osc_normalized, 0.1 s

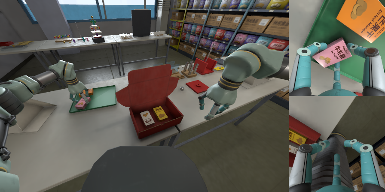R 382 -291 155, -1 0 -100, -89 -46 1, 44, tips 0 -30 146, 26 15 147, -25 15 147. L 586 424 26, 0 0 -100, 99 -14 0, 59, tips 0 37 146, 32 -19 146, -33 -19 146. Base. Head 0 42. Camera 109 0 508, 73 0 -68, 0 -100 0

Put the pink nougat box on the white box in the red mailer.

[0.000, 0.000, 0.000, 0.000, 0.000, 0.000, 0.38, 0.000, 0.000, 0.000, 0.000, 0.000, 0.000, 0.000, 0.000, 0.000, -0.006, -0.006, 0.063, 0.000, 0.000, 0.000, 0.38, 0.000, 0.000, 0.000, 0.000, 0.000, 0.000, 0.000, 0.000, 0.000, 0.000, 0.000, 0.000, 0.000, 0.000]
